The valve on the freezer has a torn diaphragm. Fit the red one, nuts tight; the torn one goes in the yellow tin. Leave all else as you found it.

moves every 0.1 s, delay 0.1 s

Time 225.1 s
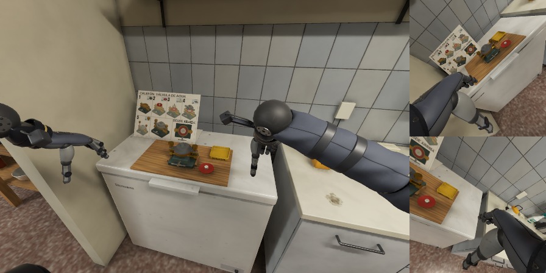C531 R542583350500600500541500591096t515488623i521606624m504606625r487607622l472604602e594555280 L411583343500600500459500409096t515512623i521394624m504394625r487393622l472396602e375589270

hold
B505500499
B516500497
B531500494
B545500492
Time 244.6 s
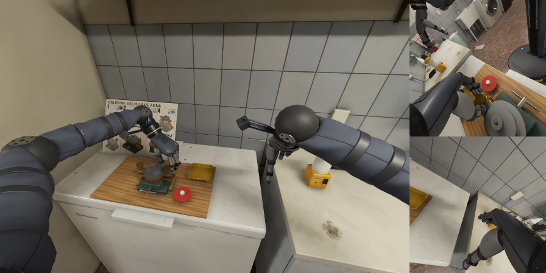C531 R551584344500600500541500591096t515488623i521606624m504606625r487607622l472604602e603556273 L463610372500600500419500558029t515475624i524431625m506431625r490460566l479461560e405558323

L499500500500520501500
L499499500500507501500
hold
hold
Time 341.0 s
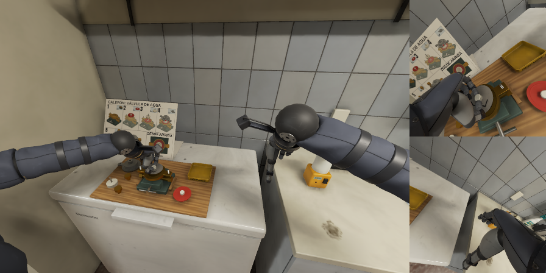C531 R551583344500600500541500591096t515488623i521606624m504606625r487607622l472604602e603555274 L447615376501600500481500402005t517469606i518441608m507457568r490459560l478460554e381557300

L500498500
hold
hold
Re500500499 L506495502e504493505
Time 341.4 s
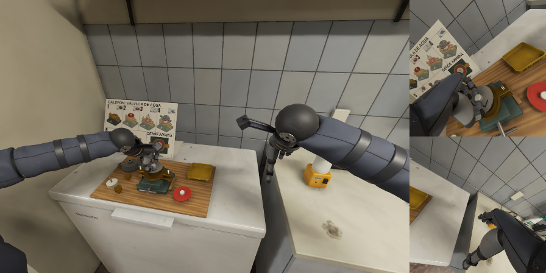C531 R551583344500600500541500591096t515488623i521606624m504606625r487607622l472604602e603555274 L447613376500600500481500402005t517469606i519442608m506457568r490459560l478460554e381557300

L513491504500501501500
L524490507
L533493510
L540498513
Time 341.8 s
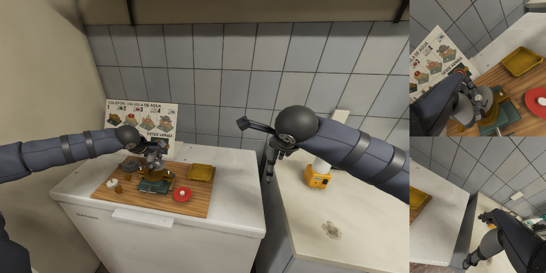C531 R551584344500600500541500591096t515488623i521606624m504606625r487607622l472604602e604556274 L453611378500600500480500402005t517469606i519442608m506457568r490459560l478460554e385555304

L544505514e532488532
L545512514e537488532
L544515513
L542519513
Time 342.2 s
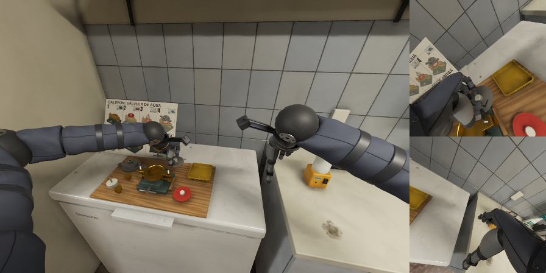C531 R551583344500600500541500591096t515488623i521606624m504606625r487607622l472604602e603555274 L473613385499600500480500402005t517469606i519442608m506457568r490459560l478460554e403548321

L540522512
L536522511t500498499
L531520509i501504499m500499499r500500499
L521517506t500497498i501505498m500499498l500500499
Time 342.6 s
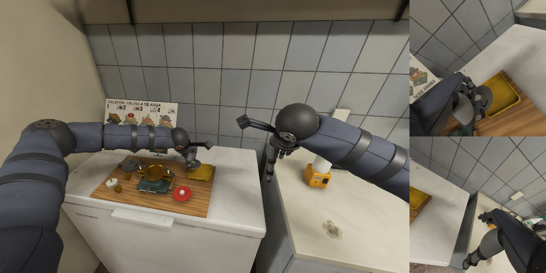C531 R551583344500600500541500591096t515488623i521606624m504606625r487607622l472604602e603555274 L488621389499600500480500402005t517469606i519442608m506457568r490459560l478460554e415550328

L512512503t500498499r500499498
L505506502t500499499i500503499r500499499
Lm500500501l501500500
Lr500501501l501500501
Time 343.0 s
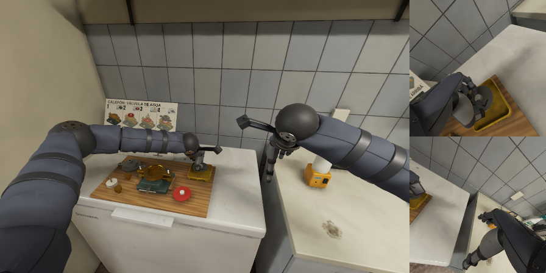C531 R551583344500600500541500591096t515488623i521606624m504606625r487607622l472604602e603555274 L495627391499600500480500402004t518468606i519442608m506456566r490458559l478460553e421553331

hold
L500501499
L499506500
L499512500500499499500e502502501
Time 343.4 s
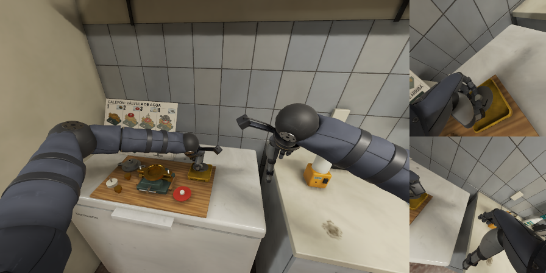C531 R551583344500600500541500591096t515488623i521606624m504606625r487607622l472604602e603555274 L495627391500600500480500402004t518468606i518442608m506456567r490459560l479460554e421553331

L499514500
L500512500
L500510500
L500508500
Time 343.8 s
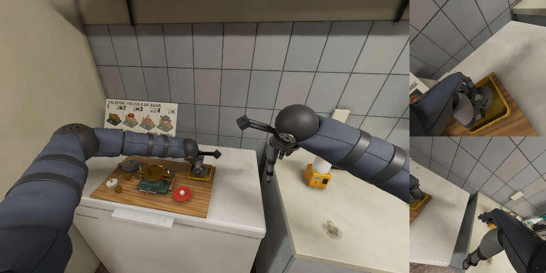C531 R551584344500600500541500591096t515488623i521606624m504606625r487607622l472604602e603556274 L494633391500600500481500402004t518468606i518442608m506456567r490459560l479460554e422555332

L500506500
L500504500
L500502500
hold
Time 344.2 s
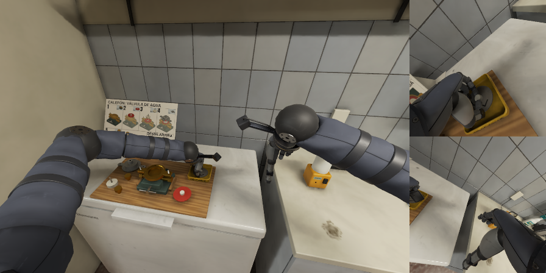C531 R551584344500600500541500591096t515488623i521606624m504606625r487607622l472604602e603556274 L495635391501600500481500402005t518469606i519442608m506456567r490459560l479460554e423556332

hold
Li500502499
L500500500t500499500i500500501
Lt500502500i500498500
L500498500t500503500i500497500
L500492500t500505501i500496500
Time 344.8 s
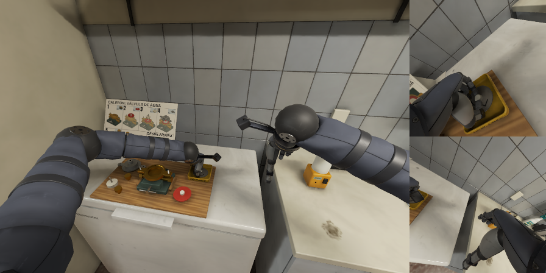C531 R551584344500600500541500591096t515488623i521606624m504606625r487607622l472604602e603556274 L495635391500600500481500402005t518469607i518441608m506456567r490459560l479460554e423556332

L500485500t499508501i499490499m500500502r500500502l500500501
L497482494500504500500t500504500i499492500m500501504l500501502
L494482486500508500500t500501499m500501505r500500503l500502503
L487485475500516500500i499499500m500500504
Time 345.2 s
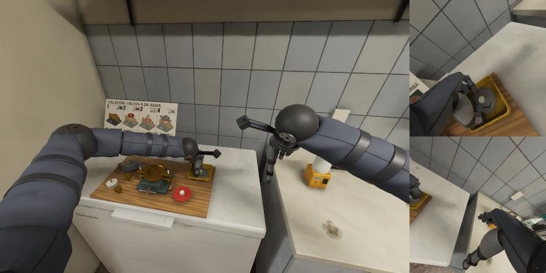C531 R551584344500600500541500591096t515488623i521606624m504606625r487607622l472604602e603556273 L494630390500600500479500402017t517476607i518433608m506456569r490459561l479460555e420554331

L482489465500524500500m500500503r500500502l500500502e461491479
L478492459500530500500r499500502e456494473
L477494456499533500500l500500502
L478497458499530500500r500500502
